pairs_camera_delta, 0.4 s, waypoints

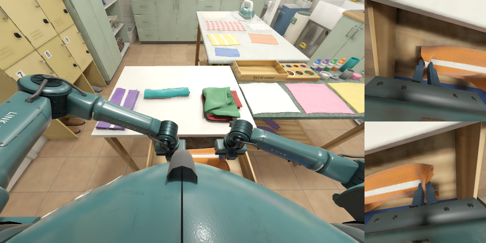R 180 155 589, -3 59 81, 100 1 3, 7. L -41 155 583, 3 58 81, 100 -2 -2, 11. Base. Head 0 52. Camera 1335, 0 -62 -78

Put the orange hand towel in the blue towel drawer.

R: position x=+0 y=+6 z=+10 rotation rx=+0.0 ry=+0.2 rz=-0.1 grip=-3 | L: position x=-1 y=+7 z=+11 rotation rx=-0.1 ry=-0.2 rz=+0.1 grip=-5
